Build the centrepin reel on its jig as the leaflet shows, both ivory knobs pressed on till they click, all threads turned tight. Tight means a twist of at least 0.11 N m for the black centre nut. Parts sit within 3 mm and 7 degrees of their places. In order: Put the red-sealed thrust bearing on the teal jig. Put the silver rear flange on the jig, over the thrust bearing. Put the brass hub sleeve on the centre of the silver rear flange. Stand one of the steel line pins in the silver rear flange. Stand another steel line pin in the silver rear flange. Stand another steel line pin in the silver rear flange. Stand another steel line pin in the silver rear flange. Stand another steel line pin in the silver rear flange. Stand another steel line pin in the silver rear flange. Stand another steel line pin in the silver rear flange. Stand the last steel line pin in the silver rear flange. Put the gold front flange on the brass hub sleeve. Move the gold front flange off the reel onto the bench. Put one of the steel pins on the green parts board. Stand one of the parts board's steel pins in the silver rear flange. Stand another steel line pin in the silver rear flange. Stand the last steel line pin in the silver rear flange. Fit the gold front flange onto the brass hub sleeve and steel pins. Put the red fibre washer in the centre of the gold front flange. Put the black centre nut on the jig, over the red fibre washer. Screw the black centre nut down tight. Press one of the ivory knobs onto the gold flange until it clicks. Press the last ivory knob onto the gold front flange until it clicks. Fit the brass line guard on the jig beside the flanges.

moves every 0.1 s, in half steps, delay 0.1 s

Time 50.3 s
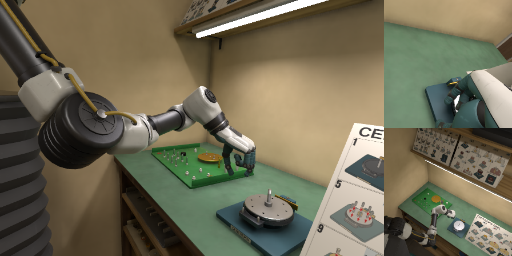C510 R533556397506600505599495483014t515526624i516567625m506544574r490540565l479539559e455517335

R472508555496460501500
R472506555496460501500
R470506555496460501500i499501500
R472506555496462503500
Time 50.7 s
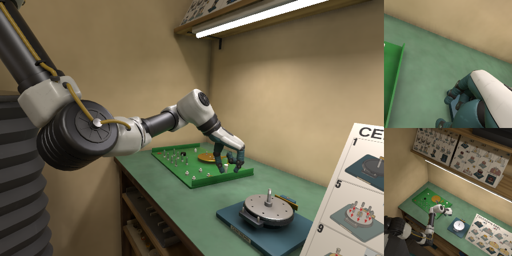C510 R528558408504600503599496511015t515525624i516568625m506543575r490540566l479539559e451520340

R472508555496462503500
R472508555496462503500
R472508555496460503500
R472510555498460502500
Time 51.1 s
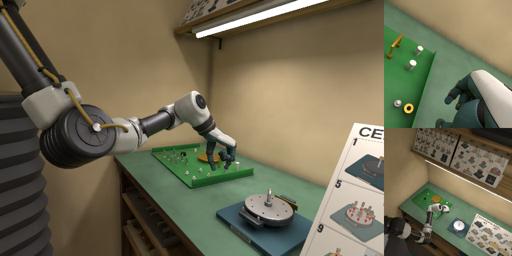C510 R522561418502600501593498536015t515525624i515568625m506543575r490540566l479539559e448522346

R475512550498464502500
R476518542498470502500
R484520527498480502500
R492520511
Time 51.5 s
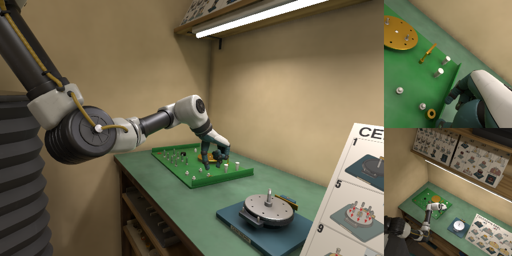C510 R518564426500600499584500555016t515525624i515568625m506543575r490540566l479539559e446523351

R496514503
R498506500
R498502498
hold
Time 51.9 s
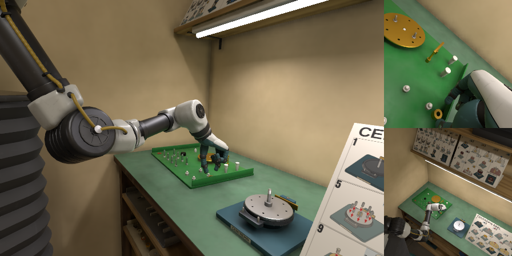C510 R518567427500600499583501555016t515525624i515568625m506543575r490540566l479539559e446523352

hold
hold
R498502500
R500508500
R500518500
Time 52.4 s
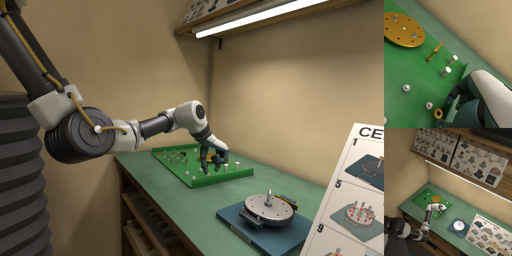C510 R518568427500600500583500555016t515525624i515568625m506543575r490540566l479539559e446523352

R500524500
R498524498
R496516501502500498500
R496506501
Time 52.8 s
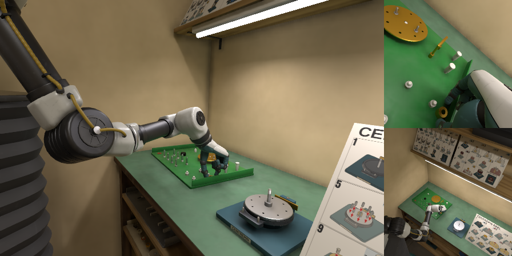C510 R518573427500600500583500555016t515525624i515568625m506543575r490540566l479539559e445523352

hold
hold
Rt500504500i500496500
hold
Rt500504500i500496500
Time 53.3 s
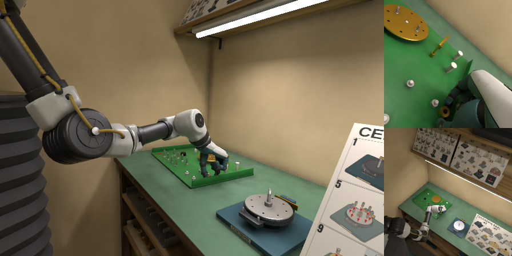C510 R518573427500600500583499555011t515528624i515565625m506543575r490540566l479539559e444524352

Rt499503500i500496500
Rt499503500i500496500
Rt500503500i501496500
Rt500499500i500496500
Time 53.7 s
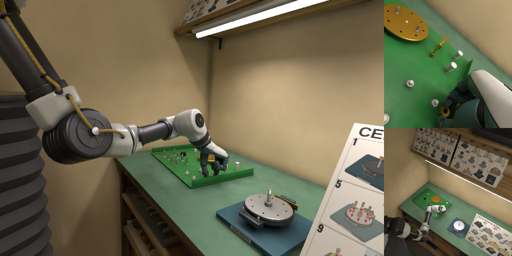C510 R518573427501600500583499555007t515531624i516561626m506543575r490540566l479539559e444524352

Rt501504499i501496499m500500499r500500499
Rt501510497i501491497m500500497r500500497l500500498
R498498498t501515495i502488495l501500497
Rt501514496m500500497r500500497
Ri502488496m500500497r500500497l501501497
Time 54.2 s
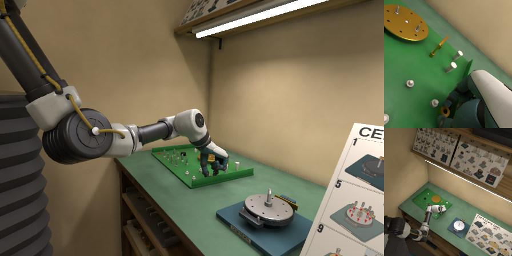C510 R518573427500600500583499555005t515532624i516560625m506544572r490540564l479539557e444524352

Rm500500497r500500497
Rm500500497r500500497l500500498
Ri502487496m500500497r500500497l500500498
hold
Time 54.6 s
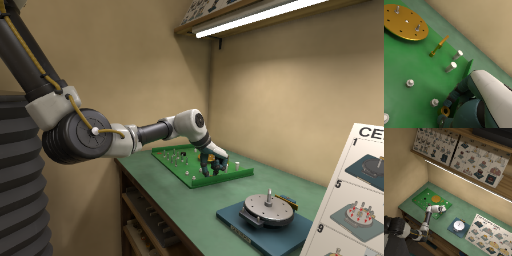C510 R518573427501600500583499555005t515532624i516560625m507544568r490540560l479540554e444524352

R498490500m500500497r500501498l500501498
R498480500
R500462498m500500497r500501498
R501444494500502500500
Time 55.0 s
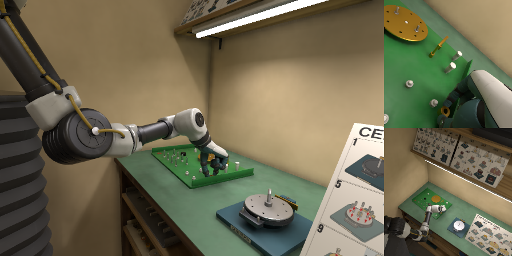C510 R518571427501600500583499555005t515532624i516560625m507544565r490541558l478541552e445523352

R509436478500512500500m500501498r499501499l500501499
R522442454500524500500
R531456435500534500500
R536466426500538500500t501514496r500502499
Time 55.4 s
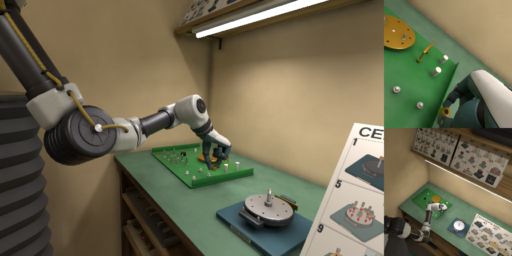C510 R521561421501600500589499546005t515532624i516559625m507545563r490542556l478542551e450521345

R536472426500538500500
R536474426498540500500
R534476426498540500500
R534476428500538500500
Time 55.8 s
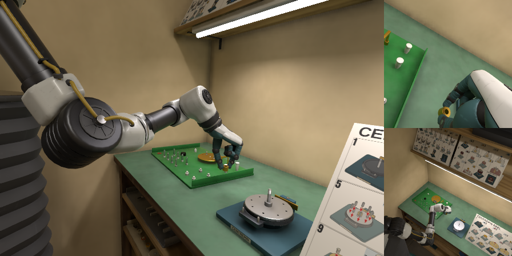C510 R529556406500600500598499521005t514533624i516560625m507545563r490543556l478542551e456517336

R534476428500538500500
R536476426500538500500
R536476426500540500500
R536476426498540500500
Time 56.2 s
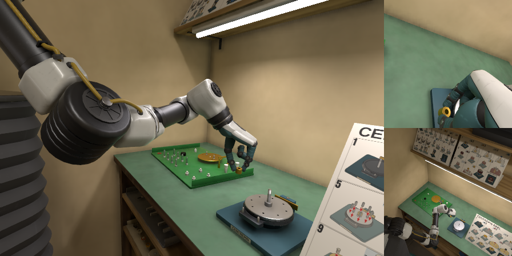C510 R536552392501600501600500495005t514533624i516560625m507545563r490543556l478542551e462509327

R536476428498540500500t502513496i502487495
R536478428498538500500
R535482432500536500500
R529490437500534500500
